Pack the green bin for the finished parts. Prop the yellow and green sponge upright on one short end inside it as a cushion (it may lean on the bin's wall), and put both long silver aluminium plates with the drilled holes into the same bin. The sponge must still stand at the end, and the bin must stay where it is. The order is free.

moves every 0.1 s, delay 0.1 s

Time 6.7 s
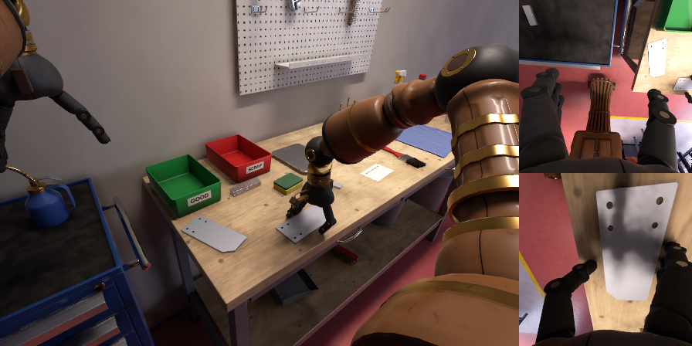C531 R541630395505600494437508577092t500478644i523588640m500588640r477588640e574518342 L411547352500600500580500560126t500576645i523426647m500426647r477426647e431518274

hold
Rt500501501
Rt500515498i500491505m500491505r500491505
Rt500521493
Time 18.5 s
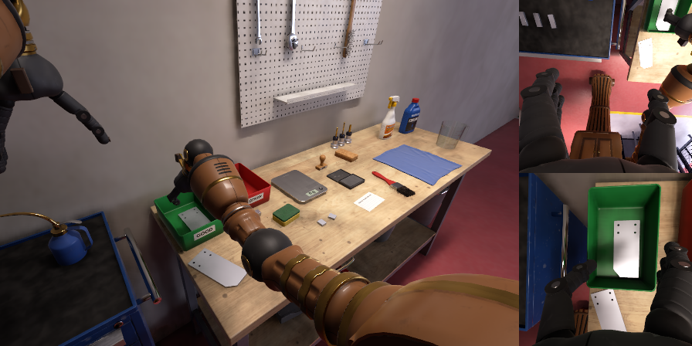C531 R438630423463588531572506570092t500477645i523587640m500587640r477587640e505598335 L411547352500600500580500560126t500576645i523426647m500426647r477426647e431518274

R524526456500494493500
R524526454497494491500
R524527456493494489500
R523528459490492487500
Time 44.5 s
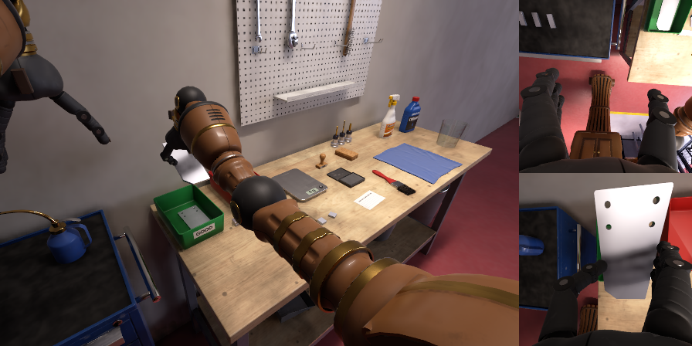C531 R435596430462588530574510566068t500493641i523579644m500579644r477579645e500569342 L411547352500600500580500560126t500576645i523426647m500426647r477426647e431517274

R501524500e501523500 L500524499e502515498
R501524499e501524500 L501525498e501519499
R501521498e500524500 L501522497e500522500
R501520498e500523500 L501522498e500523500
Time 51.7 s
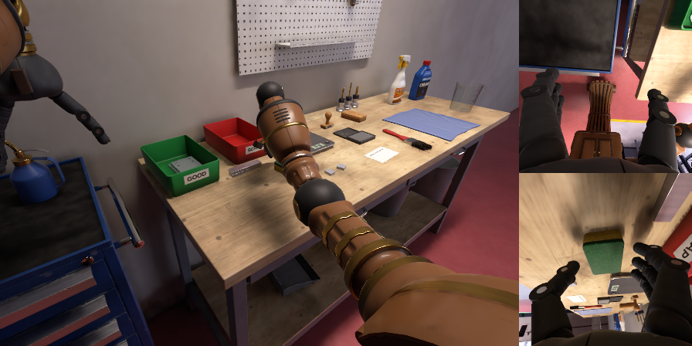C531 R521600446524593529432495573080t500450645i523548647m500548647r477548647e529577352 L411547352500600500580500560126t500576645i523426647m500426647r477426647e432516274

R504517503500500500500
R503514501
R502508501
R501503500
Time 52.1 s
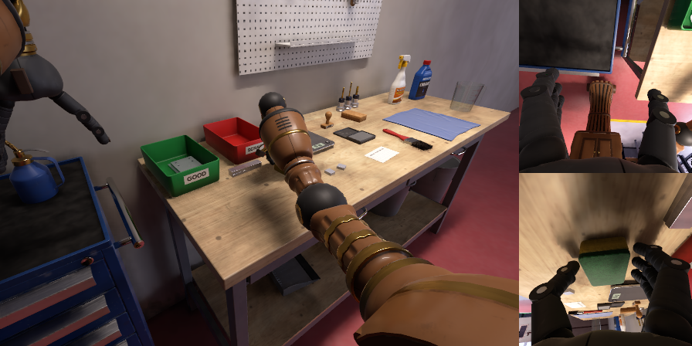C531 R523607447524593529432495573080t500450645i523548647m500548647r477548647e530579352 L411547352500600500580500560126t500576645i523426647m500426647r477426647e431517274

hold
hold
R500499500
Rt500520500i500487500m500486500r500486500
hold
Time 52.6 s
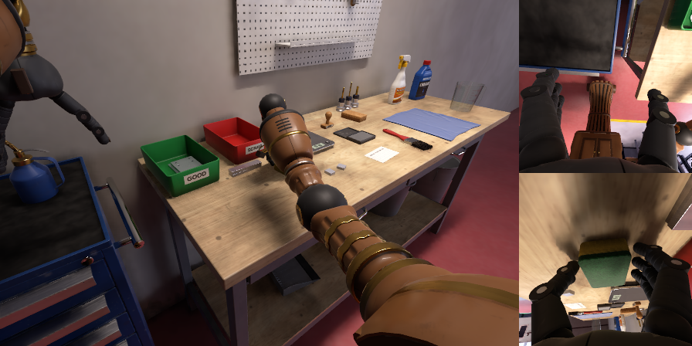C531 R523608447524593529432495573080t500450645i523548647m500548647r477548647e530580351 L411547352500600500580500560126t500576645i523426647m500426647r477426647e431517274

Rt500519500i500488500m500487500r500487500
Ri500489500m500488500r500489500
Ri500489500m500489499r500489500
Ri500490500
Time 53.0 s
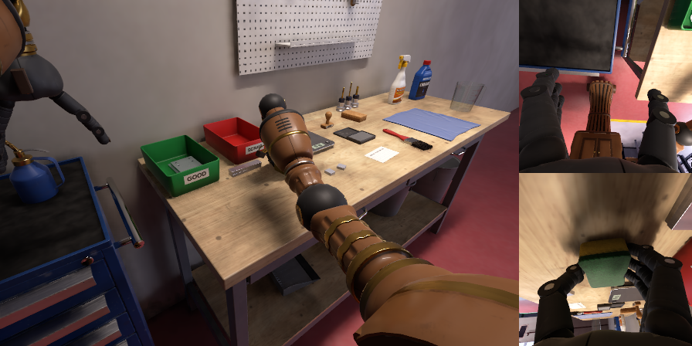C531 R523608447524593529432495573052t500466646i523536647m500536647r477535647e530580351 L411547352500600500580500560126t500576645i523426647m500426647r477426647e431517274

Rt500506499m500493499
hold
Ri500492499
Ri500489497
Ri500487497
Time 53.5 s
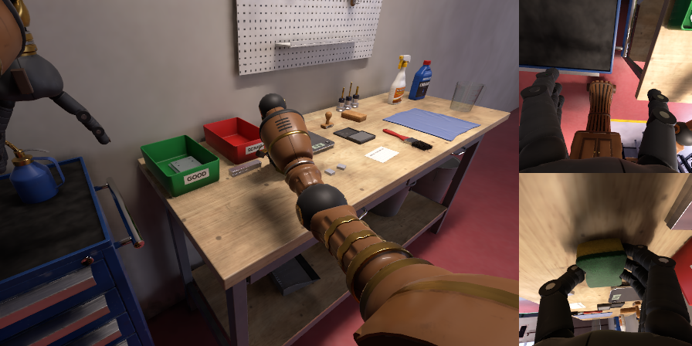C531 R523607447524593529432495573046t500466646i523529647m500530647r477529647e530580351 L411547352500600500580500560126t500576645i523426647m500426647r477426647e431517274

Ri500492498
Ri500499500
Ri500502501
Ri500503501
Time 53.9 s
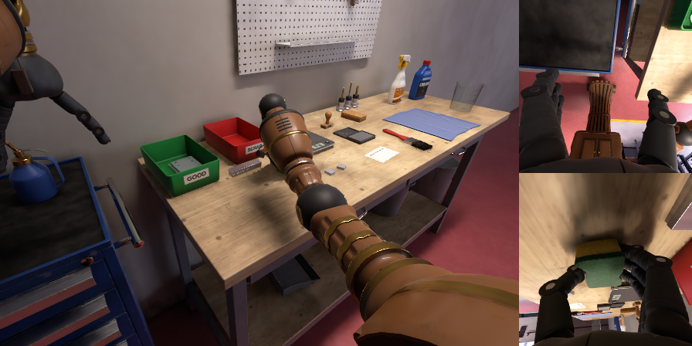C531 R523607447524593529432495573045t500466646i523524646m500529647r477529647e531580351 L411547352500600500580500560126t500576645i523426647m500426647r477426647e432517274

R499499499
Ri500498499
hold
Ri500495498
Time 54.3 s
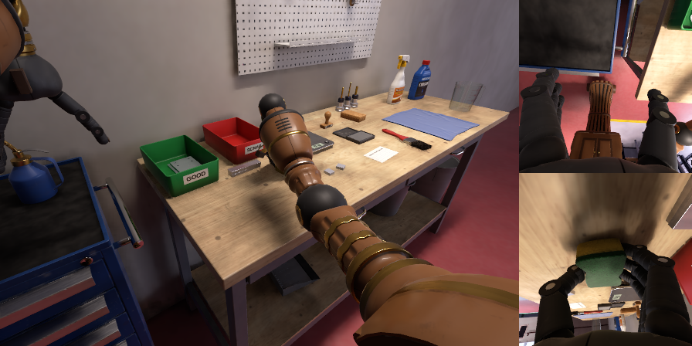C531 R522607447524593529432495573045t500466646i523529647m500529647r477529647e530580351 L411547352500600500580500560126t500576645i523426647m500426647r477426647e431517274

Ri500497499
R500497500
R502487499i500498500 L501499500
R500475500501501501500
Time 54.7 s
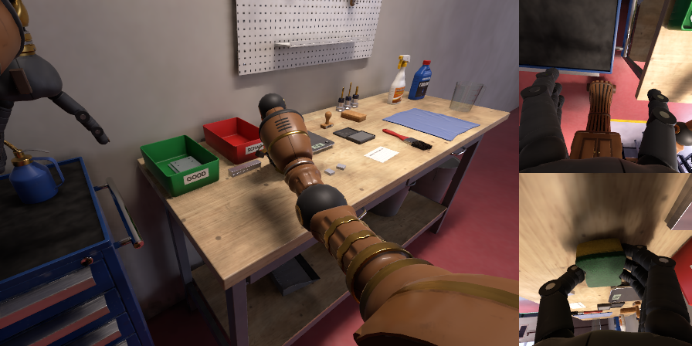C531 R522607447524593529432495573045t500466646i523528647m500529647r477529647e530579351 L411547352500600500580500560126t500576645i523426647m500426647r477426647e431517274

R488466504506504507500
R475463508512507515500
R467465511515509520500
R463468512516510522500
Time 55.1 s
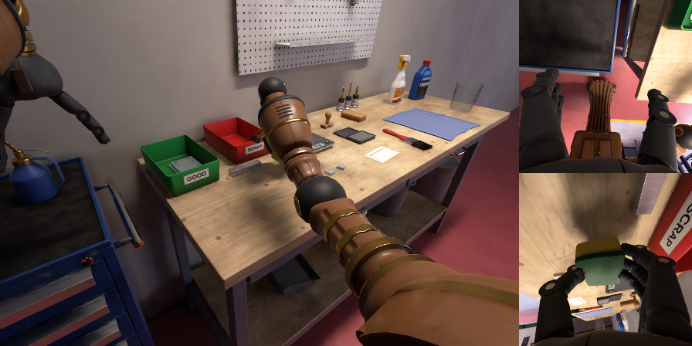C531 R517594449516592536438480576045t500466646i523529647m500529647r477529647e529575352 L411547352500600500580500560126t500576645i523426647m500426647r477426647e431517274

R460470512516512524500
R458471511514512525500
R456473509512513525500
R455475507510514525500
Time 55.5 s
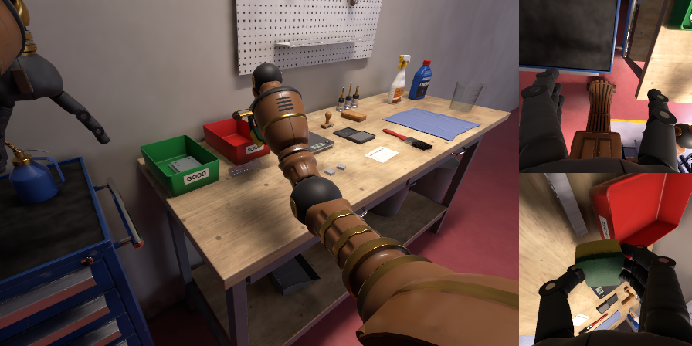C531 R499581455493583556465446576045t500466646i523529647m500529647r477529647e527575352 L411547352500600500580500560126t500576645i523426647m500426647r477426647e431517274

R453481505508514526500
R452485504506513527500
R452490502503513527500
R452494501500513528500 L500500500
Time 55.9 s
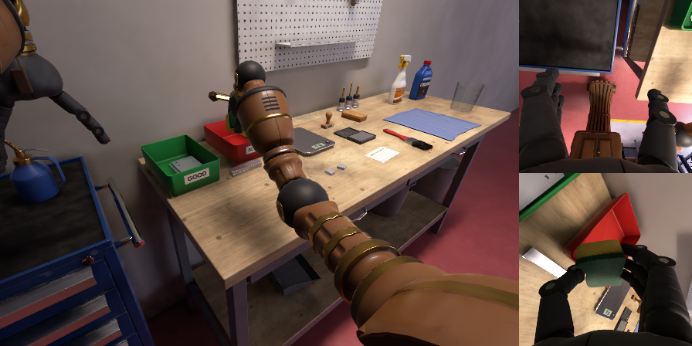C531 R476571458474568569511431572045t500466646i523529647m500529647r477529647e517576349 L411546353500600500580500560126t500576645i523426647m500426647r477426647e431518275

R452497500498513528500 L500501501
R453498498496512528500
R453498497496511528500 L501500499
R454499496495510528500
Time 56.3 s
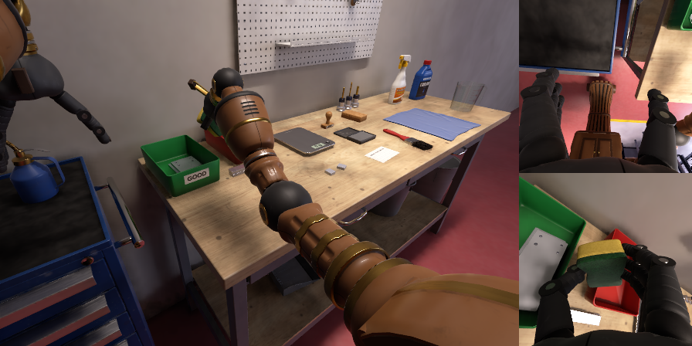C531 R457570458463559572546444569045t500466646i523529647m500529647r477529647e511575347 L412547353500600500580500559126t500576645i523426647m500426647r477426647e431519275

R455501496495509528500
R457503496496509527500
R462505496497507524500
R467506495497505522500
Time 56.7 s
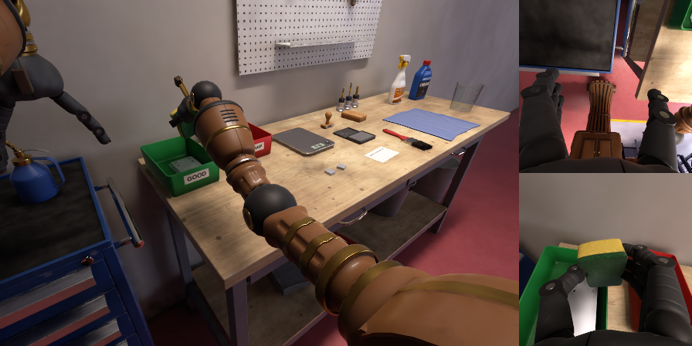C531 R437570456452547574573475563045t500466646i523529647m500529647r477529647e504575344 L411547352500600500580500559126t500576645i523426647m500426647r477426647e431517274

R474508496498504518500
R479510496499504514500
R489506497500502508500
hold
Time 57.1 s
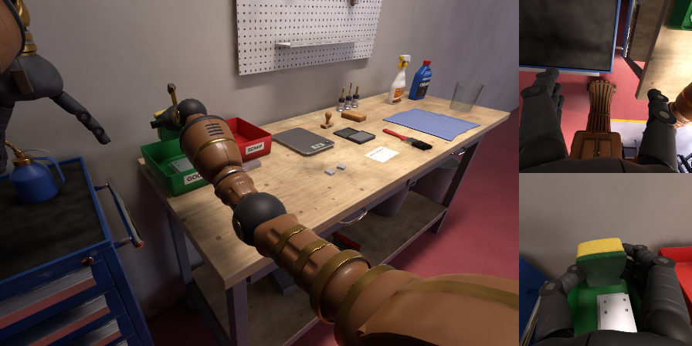C531 R425573455446535577581498558045t500466646i523529647m500529647r477529647e500578341 L411547352500600500580500560126t500576645i523426647m500426647r477426647e432516274

R500499500500500501500
hold
hold
hold
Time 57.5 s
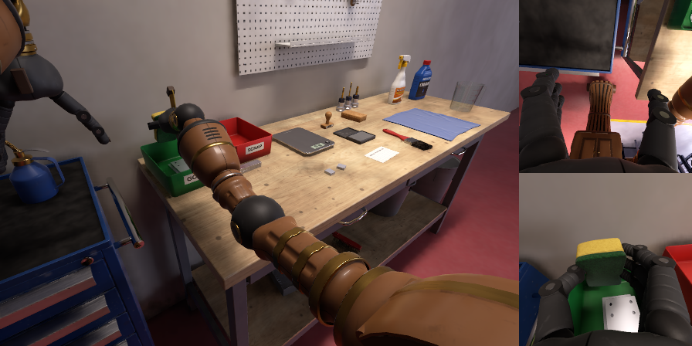C531 R423574454445534577582501558045t500466646i523529647m500529647r477529647e499578340 L411547352500600500580500560126t500576645i523426647m500426647r477426647e432516274

hold
hold
R501499501
hold
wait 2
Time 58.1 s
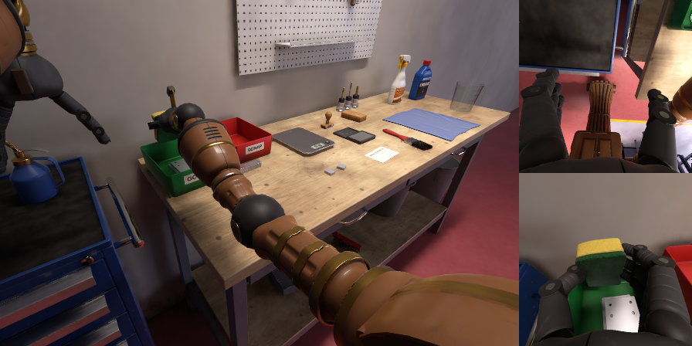C531 R424574455445534577582501558045t500466646i523529647m500529647r477529647e500578340 L411547352500600500580500560126t500576645i523426647m500426647r477426647e432516274

R498512501499500499500
R497525503498500498500
R497532503
R497534503
R498532501
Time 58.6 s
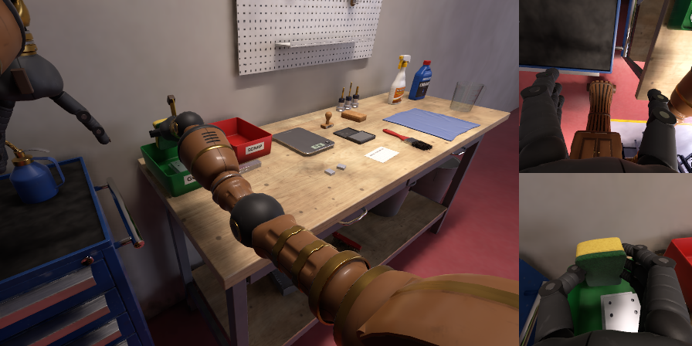C531 R423583456446536576582500558045t500466646i523529647m500529647r477529647e499578340 L411547352500600500580500560126t500576645i523426647m500426647r477426647e432516274

R500526500
R501520499
R501514500
R500507500
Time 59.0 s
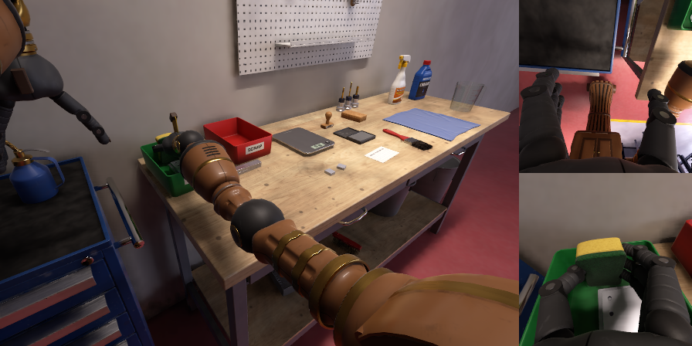C531 R422595456446536576582500558045t500466646i523529647m500529647r477529647e499580339 L411547352500600500580500560126t500576645i523426647m500426647r477426647e432516274

hold
hold
hold
Rt500495499i500509500m500508500r500509499
Rt500484498i500520499m500519499r500520498
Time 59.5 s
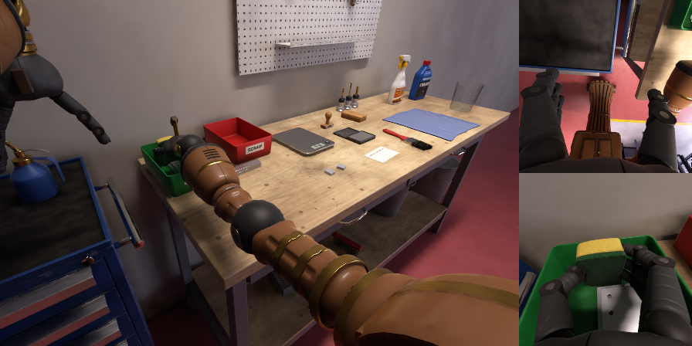C531 R422597456446536576582500558045t500466646i523529647m500529647r477529647e499581339 L411547352500600500580500560126t500576645i523426647m500426647r477426647e432516274

Rt500478498i500526498m500526498r500526498
Rt500479497i500519498r500518498
Rt500492500i500506500m500506500r500506500
Rt500500501i500498501m500498501r500498501
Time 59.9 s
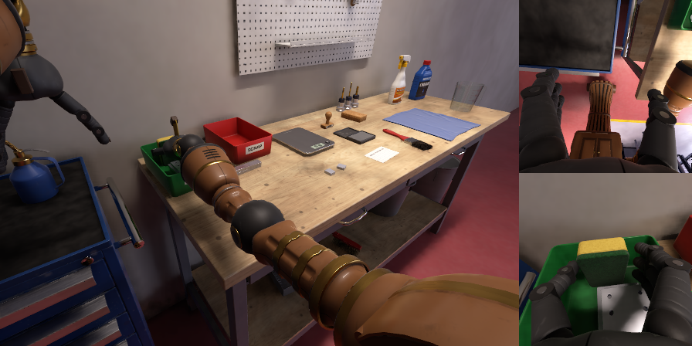C531 R422597456446536576582500558087t500448644i523553646m500553646r477552646e499581339 L411547352500600500580500560126t500576645i523426647m500426647r477426647e432516274

Rt500504501i500496501m500496501
Rm500497500 L501499499
R501499499
R499500500 L498500500
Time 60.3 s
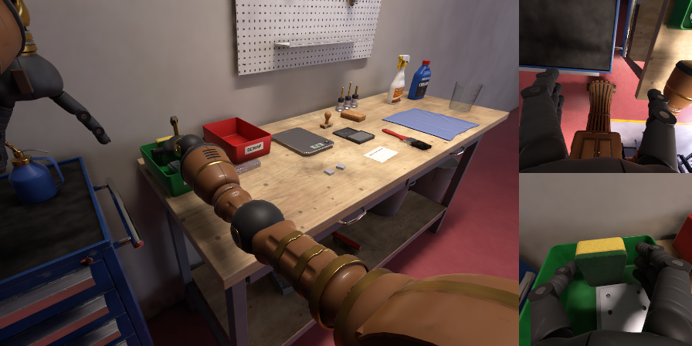C531 R422597456446536576582500558085t500448645i523551647m500551647r477551647e499580340 L411547352500600500580500560126t500576645i523426647m500426647r477426647e431516274

R499500500
hold
hold
L501499499
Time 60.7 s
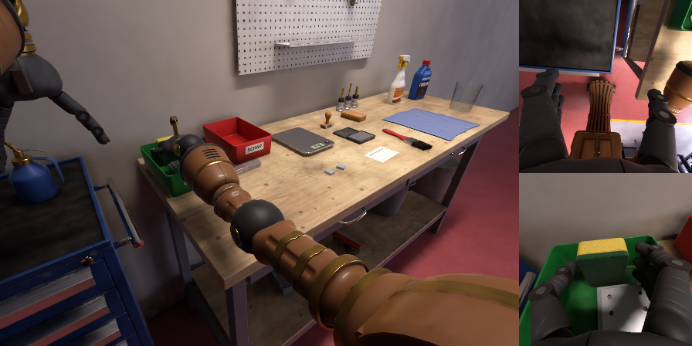C531 R422597456446536576581500558084t500448645i523551647m500550646r477550647e499580339 L411547352500600500580500560126t500576645i523426647m500426647r477426647e431517274

R502497498
R505493496499500499500 L501499500
R509484490
R513471485498500498500
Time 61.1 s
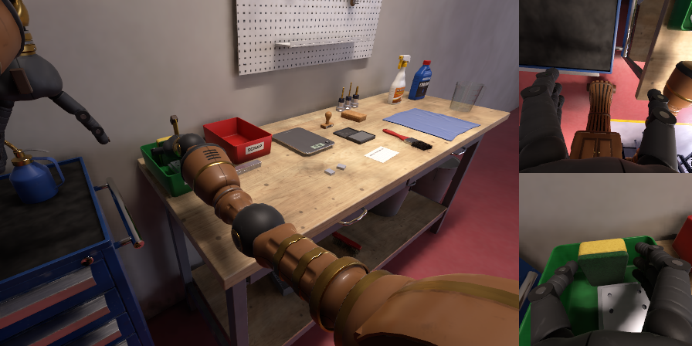C531 R423596455446537576582500558084t500448645i523551647m500550646r477550647e500583339 L411547352500600500580500560126t500576645i523426647m500426647r477426647e431517274

R513461482496500497500
R512452484494500495500
R512451484493500495500
R516452482494501496500
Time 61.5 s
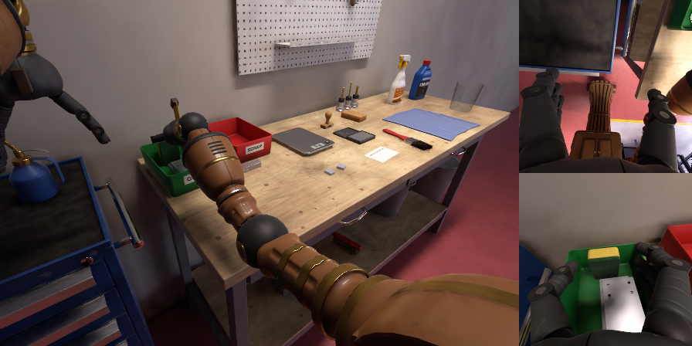C531 R428580449448543574582500558084t500448645i523551647m500550646r477550647e501587338 L411547352500600500580500560126t500576645i523426647m500426647r477426647e431517274

R521458479495503496500
R526462477496504497500
R526466477497504499500
R524469479498503499500
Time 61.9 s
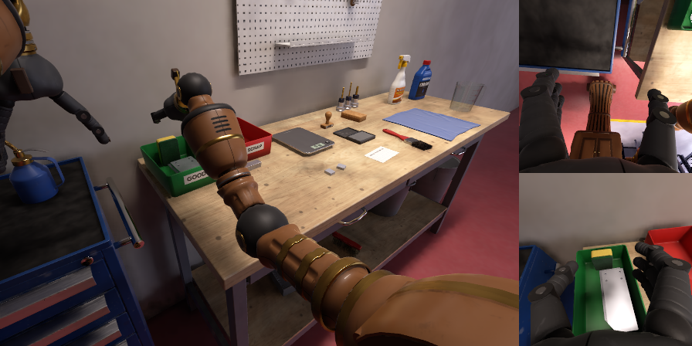C531 R437562440453551572584500555084t500448645i523551647m500550646r477550647e502583340 L411547352500600500580500560126t500576645i523426647m500426647r477426647e431517274

R521473482498502498500 L500500500
R517477485498502499500
R511484489498502499500
R505493496 L500500500
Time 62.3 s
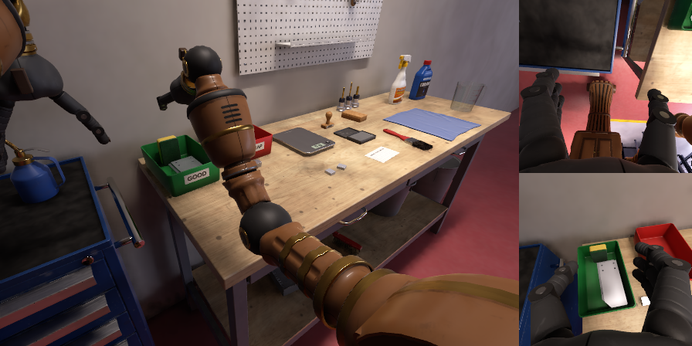C531 R446550432456554572586500552084t500448645i523551647m500550646r477550647e503583341 L411547353500600500580500560126t500576645i523426647m500426647r477426647e431518275

L500501500
R501501501500500500500
hold
hold
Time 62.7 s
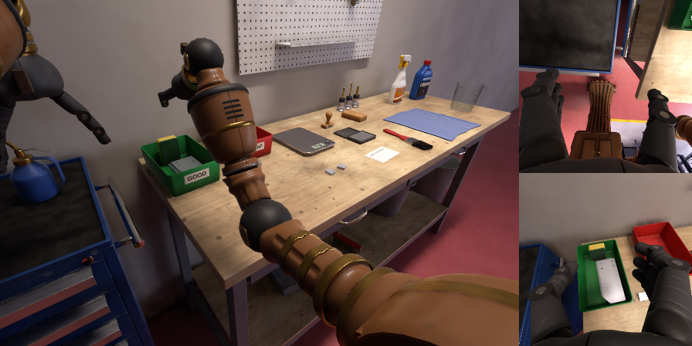C531 R448549431458555572586500551084t500448645i523551647m500550646r477550647e503582341 L412547353500600500580500559126t500576645i523426647m500426647r477426647e431517274

hold
R498499499
hold
R499499498
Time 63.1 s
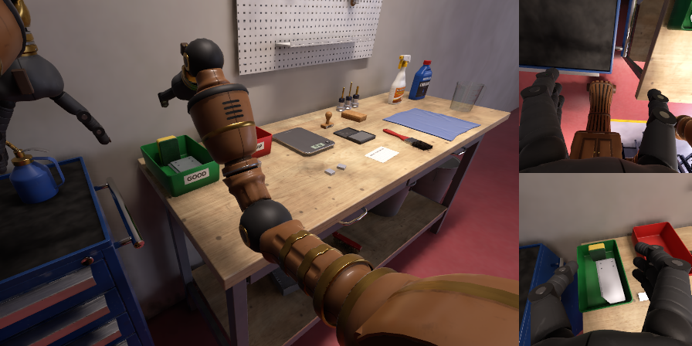C531 R448549431457555572586500551084t500448645i523551647m500550646r477550647e503582341 L411547352500600500580500559126t500576645i523426647m500426647r477426647e432516274

L500499500
hold
hold
hold
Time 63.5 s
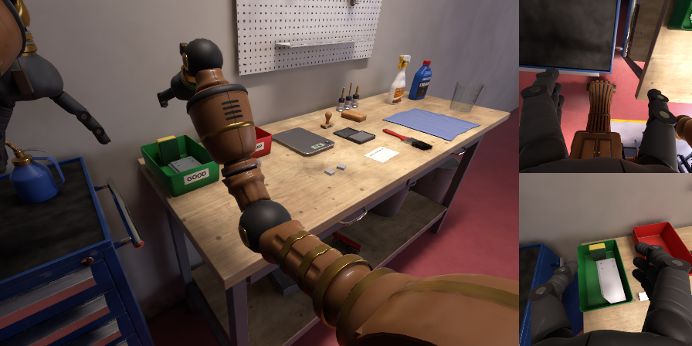C531 R447549430457555572586500551084t500448645i523551647m500550646r477550647e503582341 L411547353500600500580500560126t500576645i523426647m500426647r477426647e431517274

hold
hold
hold
hold
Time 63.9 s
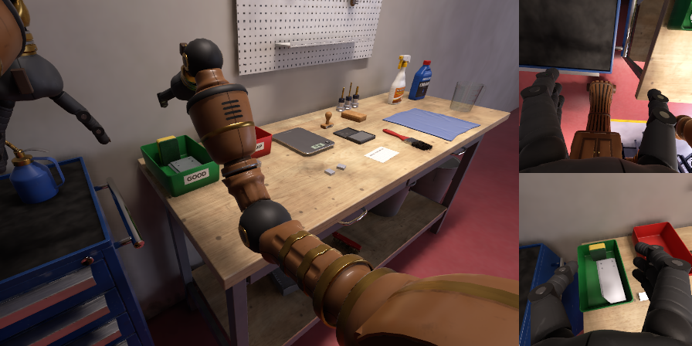C531 R447549430457555572586500551084t500448645i523551647m500550646r477550647e503582341 L411547353500600500580500560126t500576645i523426647m500426647r477426647e431517274

hold
hold
hold
hold
